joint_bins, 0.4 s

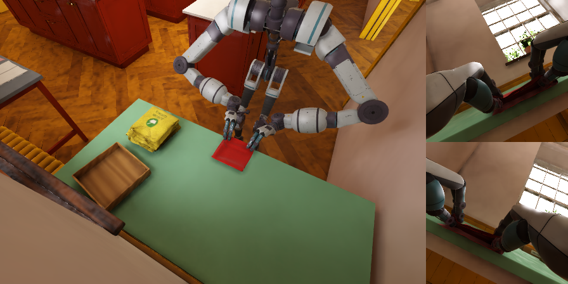R joints 51 41 -86 121 -64 -69 104, 560 11 27, 79 24 -56, 56 6 82, 0, tips 21 50 154, 29 68 156, 5 61 155. L joints 69 59 -107 124 -65 -73 124, 561 150 32, 79 -23 -56, -57 5 -82, 0, tips 20 -44 154, 31 -61 154, 6 -60 154. Torso joints 489. Base. Camera 1228 254 974, -51 -26 -82, -49 87 2

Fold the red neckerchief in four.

128 128 128 127 127 128 129 0 128 128 128 128 128 128 128 128 128 127 127 128 127 127 128 128 1 128 128 128 128 128 128 128 128 128 128 128 128 128
